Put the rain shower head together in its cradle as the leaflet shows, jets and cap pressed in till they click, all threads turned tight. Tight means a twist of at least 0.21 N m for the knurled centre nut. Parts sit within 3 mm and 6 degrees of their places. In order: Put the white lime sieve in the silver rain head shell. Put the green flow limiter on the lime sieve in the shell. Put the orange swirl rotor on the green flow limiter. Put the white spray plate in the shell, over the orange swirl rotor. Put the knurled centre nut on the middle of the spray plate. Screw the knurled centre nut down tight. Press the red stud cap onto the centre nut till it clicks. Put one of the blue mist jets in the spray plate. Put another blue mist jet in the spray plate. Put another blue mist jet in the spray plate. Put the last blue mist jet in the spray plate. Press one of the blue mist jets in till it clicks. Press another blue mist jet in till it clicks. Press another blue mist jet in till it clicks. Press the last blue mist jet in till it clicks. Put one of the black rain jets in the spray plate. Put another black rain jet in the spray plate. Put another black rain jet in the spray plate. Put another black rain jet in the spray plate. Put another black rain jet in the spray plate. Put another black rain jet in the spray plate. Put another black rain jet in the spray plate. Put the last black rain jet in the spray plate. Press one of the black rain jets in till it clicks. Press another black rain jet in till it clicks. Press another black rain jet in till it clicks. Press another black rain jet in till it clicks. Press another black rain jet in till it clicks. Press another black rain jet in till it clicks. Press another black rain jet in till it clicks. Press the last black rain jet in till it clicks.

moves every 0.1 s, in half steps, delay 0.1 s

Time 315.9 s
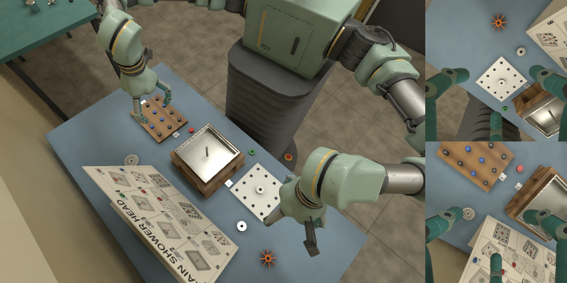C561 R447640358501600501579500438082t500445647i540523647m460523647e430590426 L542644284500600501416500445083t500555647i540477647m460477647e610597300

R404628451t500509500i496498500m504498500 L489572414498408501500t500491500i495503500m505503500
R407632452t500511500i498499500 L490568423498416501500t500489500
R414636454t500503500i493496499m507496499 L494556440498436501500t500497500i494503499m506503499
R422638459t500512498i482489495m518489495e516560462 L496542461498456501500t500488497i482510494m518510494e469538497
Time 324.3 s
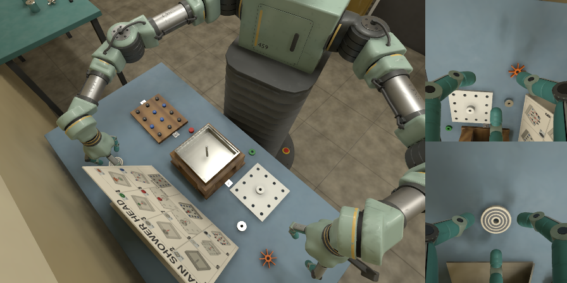C561 R404691340500600500594500533064t500460646i534520647m466520647e430618405 L558660269500600500482500402061t500539646i534480647m466481647e616610309

R503510503
R503522503
R503534503
R501534504498500500500
R501530504
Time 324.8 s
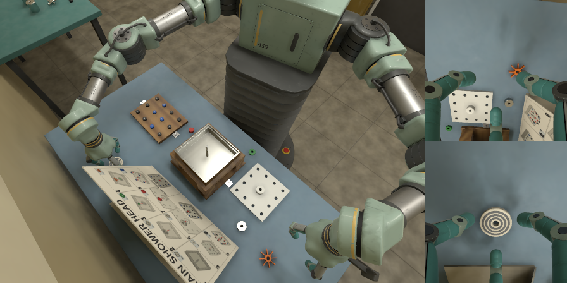C561 R404693340500600500594500533064t500460646i534520647m466520647e431620404 L558660269500600500482500402061t500539646i534480647m466481647e616610309

R503522503
R503512503
hold
hold
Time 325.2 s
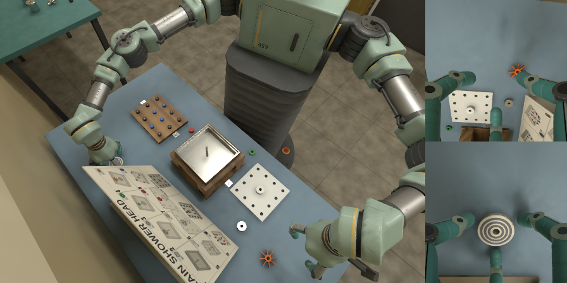C561 R404699340500600500594500533064t500460646i534520647m466520647e431623404 L558660269500600500482500402061t500539646i534480647m466481647e616610309

hold
Rt500504500i496498500m504498500
Rt500505500
Rt500505500i496497500m504497500
Rt500505500i496497500m504497500
